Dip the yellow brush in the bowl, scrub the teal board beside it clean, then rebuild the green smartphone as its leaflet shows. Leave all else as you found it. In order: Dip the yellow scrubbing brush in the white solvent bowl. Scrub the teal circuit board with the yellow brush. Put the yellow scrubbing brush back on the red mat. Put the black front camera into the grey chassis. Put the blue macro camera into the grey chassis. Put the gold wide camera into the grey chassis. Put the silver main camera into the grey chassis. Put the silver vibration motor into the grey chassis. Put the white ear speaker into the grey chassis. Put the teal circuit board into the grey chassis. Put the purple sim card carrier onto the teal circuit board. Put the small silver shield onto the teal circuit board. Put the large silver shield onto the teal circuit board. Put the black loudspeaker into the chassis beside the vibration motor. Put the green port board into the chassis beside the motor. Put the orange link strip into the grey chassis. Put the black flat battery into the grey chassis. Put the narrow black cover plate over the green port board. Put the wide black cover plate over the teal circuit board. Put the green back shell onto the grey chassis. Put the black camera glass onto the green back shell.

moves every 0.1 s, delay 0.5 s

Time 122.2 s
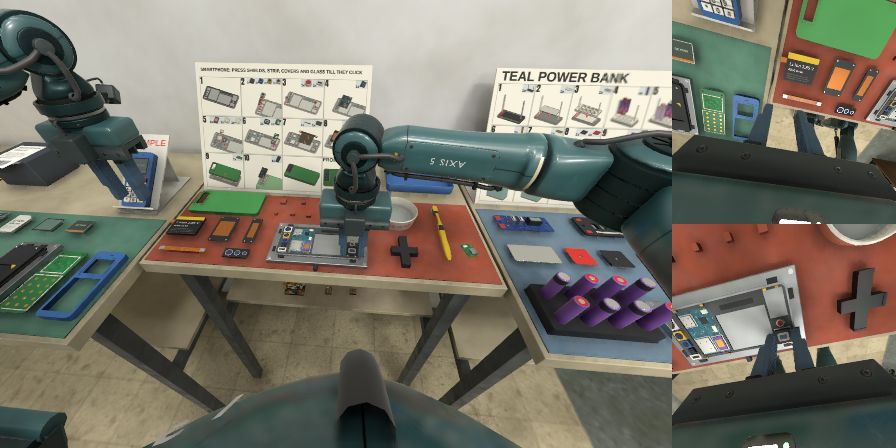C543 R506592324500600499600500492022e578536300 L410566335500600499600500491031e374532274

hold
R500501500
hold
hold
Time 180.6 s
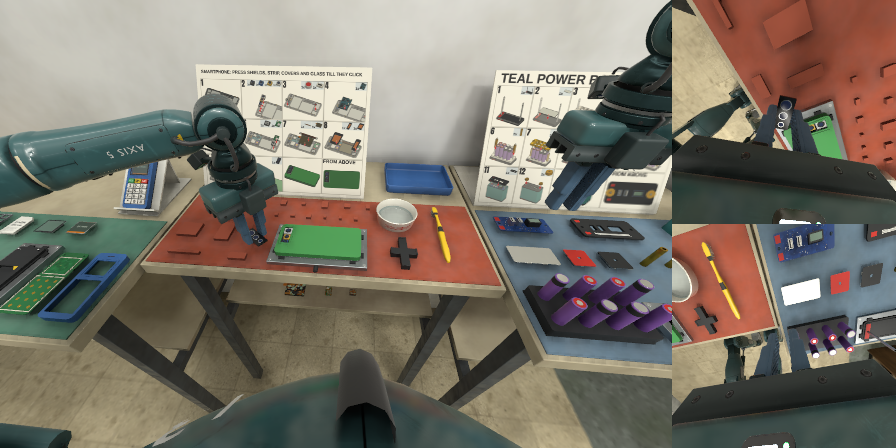C542 R585559325500600498600500494016e627528267 L463587335500600498575501566021e398537300

L514504506500526500500
L509507504500518500500
L504506502500509500500
hold
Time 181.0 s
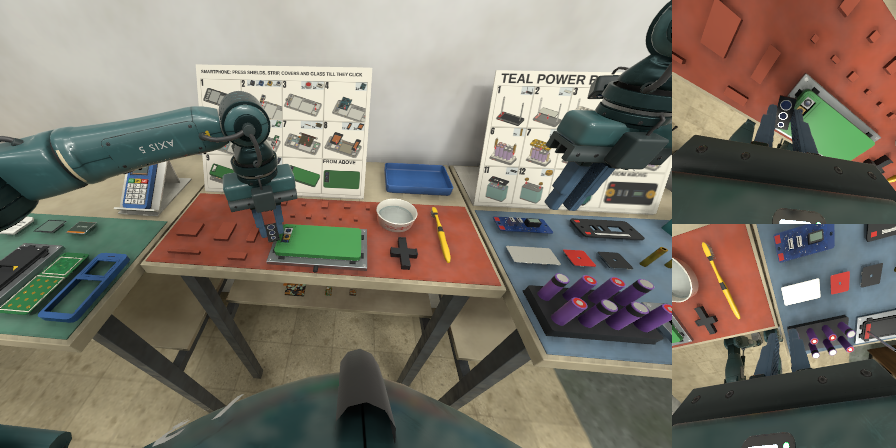C542 R585559325500600498600500494016e627528267 L471587338500600498598500521021e405538305

L500500500
hold
hold
hold
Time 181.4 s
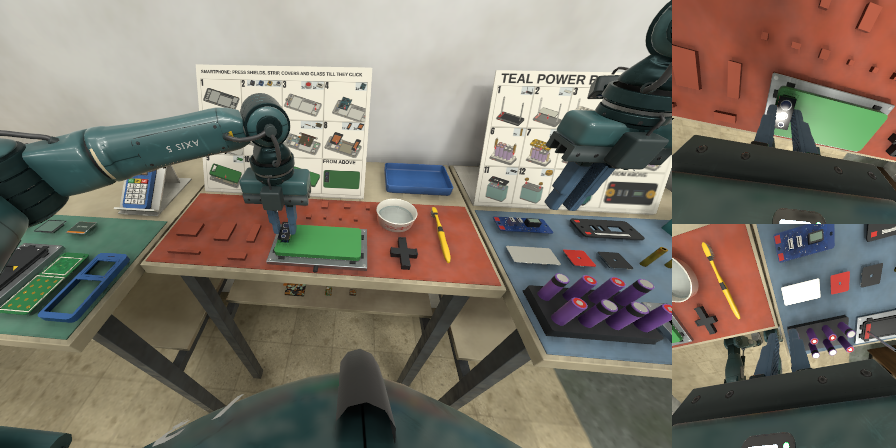C542 R585559325500600498600500494016e627528267 L475589340500600498600500493021e409539307

hold
hold
L500502500500500498500
L500504500500500497500
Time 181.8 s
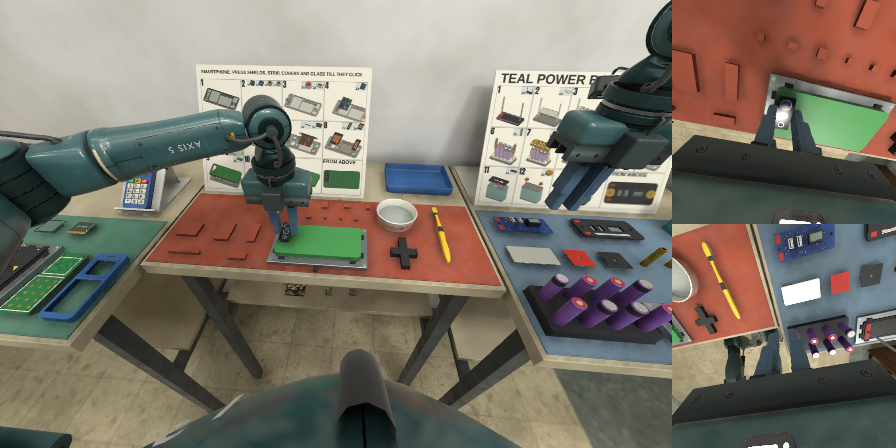C543 R583560319500600498600500492016e624528261 L474590337500600498600500491021e406539305

L500504500
L500503500
L500504500
L500504500
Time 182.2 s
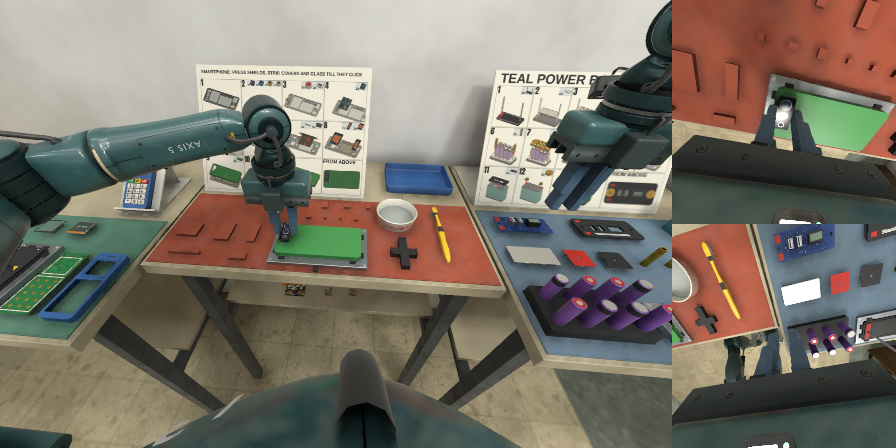C543 R583560319500600498600500492016e624528261 L474590337501600498600499491021e406539305

hold
hold
hold
L500501500
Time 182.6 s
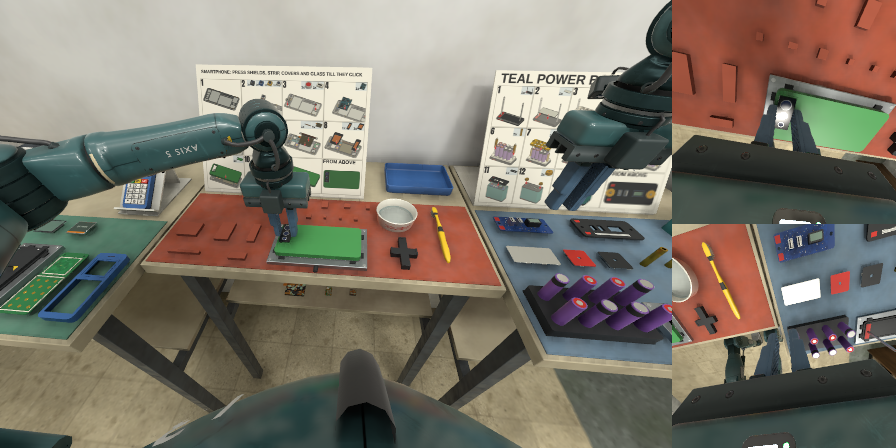C543 R583560319500600498600500492016e624528261 L473591337503600498600497491021e405540304

L500500500
L500499500
hold
hold
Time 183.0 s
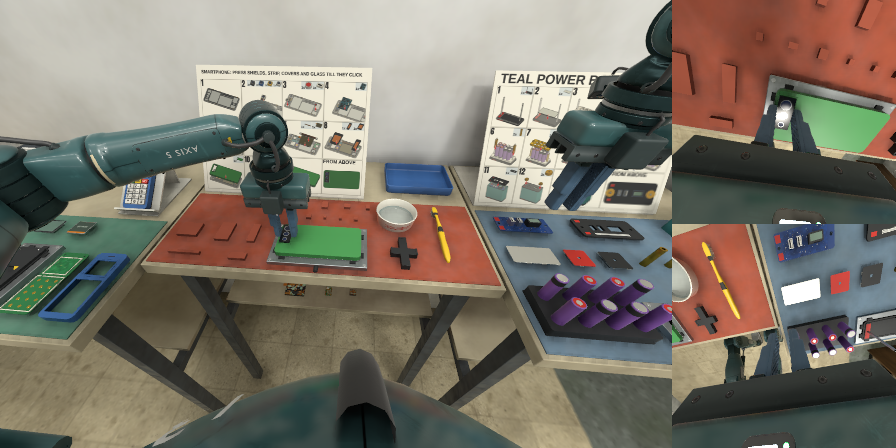C542 R585559325500600499600500494016e627528268 L475591340503600498600497493021e408540307

hold
L500498500
L500496500
L500496500
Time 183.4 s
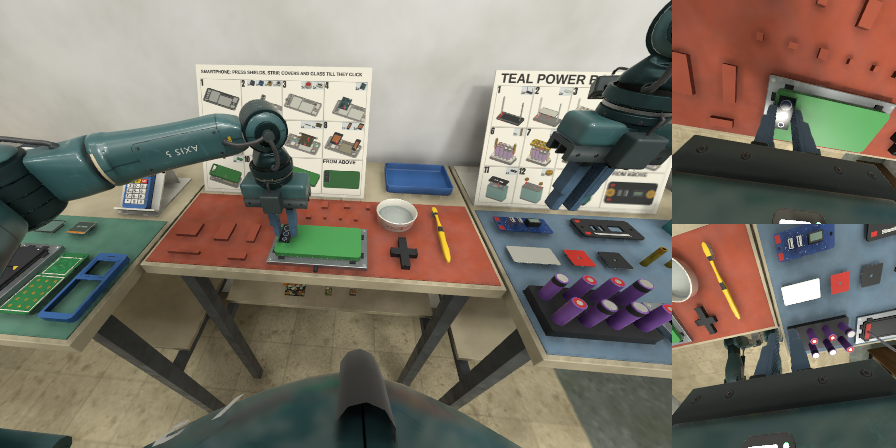C542 R585559325500600498600500494016e627528267 L475591340503600498600497493021e408540306

hold
hold
hold
hold
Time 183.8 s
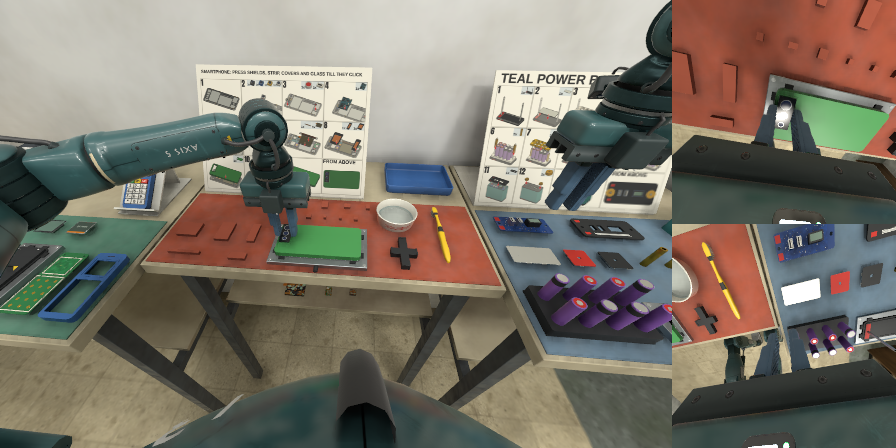C543 R583560319500600498600500492016e624528261 L473590337503600498600497491021e405540304

hold
hold
L500502499
L500503499500500499500
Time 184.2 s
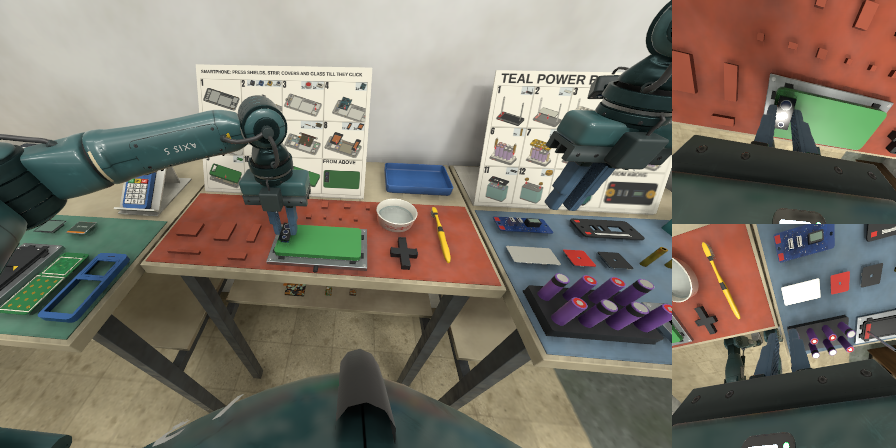C543 R583560319500600498600500492016e624528261 L473590337503600498600497491021e405540304

L500504499
L500504500
L500504500
L500504500
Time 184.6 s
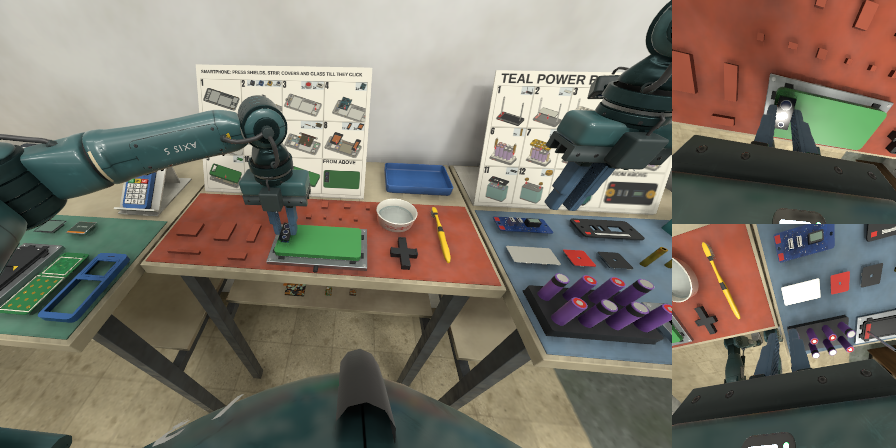C543 R583560319500600498600500492016e624528261 L473590337503600498600497491021e405540304

hold
hold
hold
L500502500
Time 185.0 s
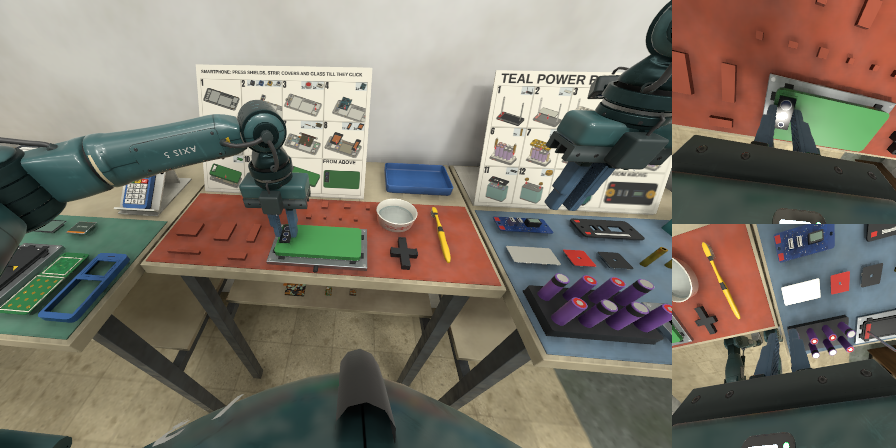C543 R583560319500600499600500492016e624528261 L474591336504600498600496491021e405540304

L500500500
L500499500
hold
hold
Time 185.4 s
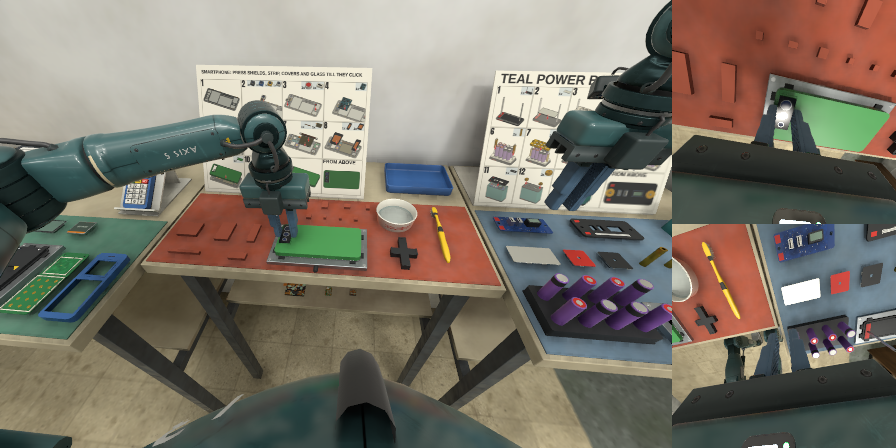C542 R585559325500600499600500494016e627528268 L475591340504600499600496493021e407540306

L500500500500500500508
hold
hold
hold
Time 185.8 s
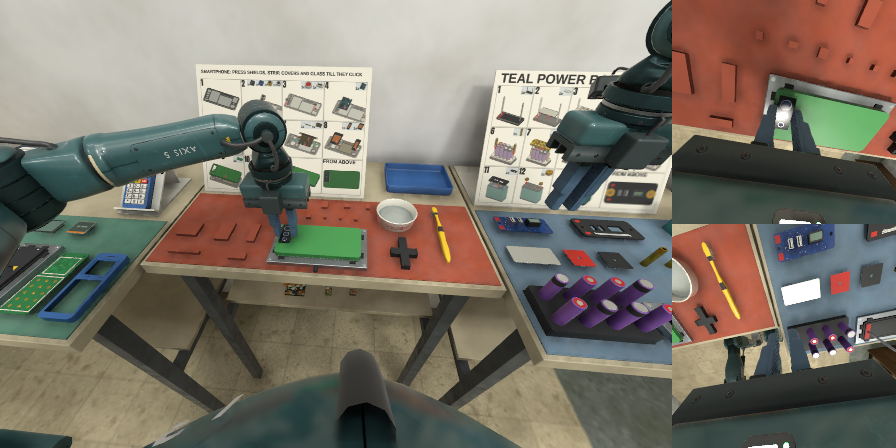C542 R585559325500600498600500494016e627528267 L475591340504600498600496493021e407540306

hold
hold
L498487500500500500540
L493473502500500500540
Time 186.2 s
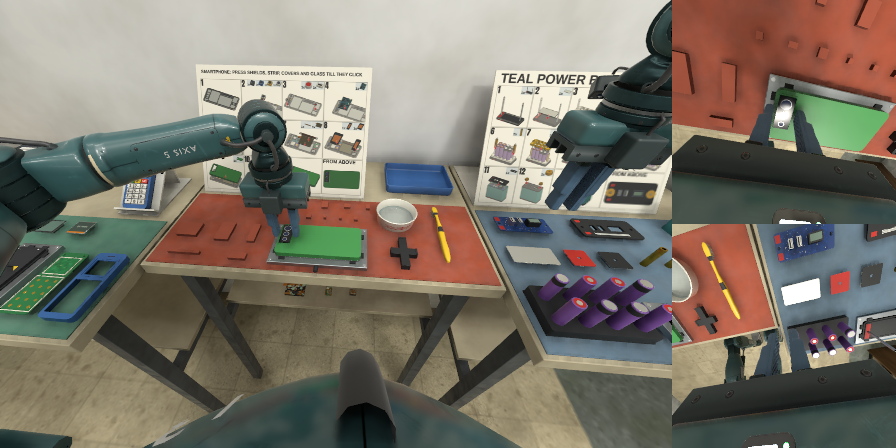C543 R583560319500600498600500492016e624528261 L474591336504600498600496491029e405540304

L480464506500500501540e489480493
L468466509500500503540
L466470509500500503540
L472477507500500502540
